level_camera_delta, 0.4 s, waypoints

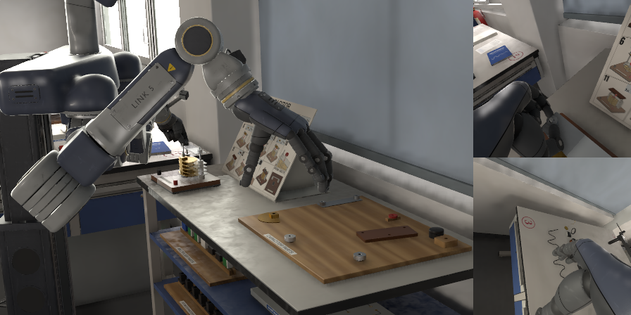R 57 292 1027, 0 100 0, 97 0 -24, 96, tips 15 -12 123, 21 106 124, 4 106 125, -13 107 122, -28 104 102. L -194 537 2373, 40 92 1, -2 2 -100, 5, tips 18 -32 107, 18 -60 108, 6 -45 63, -10 -43 56, -22 -42 51. Base. Camera 651, -1 24 97, 100 5 0

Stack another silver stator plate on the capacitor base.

R500500500t500500500 L501526499499500500495t500493496i502509495m500500500r500500500l501500500 B500500500
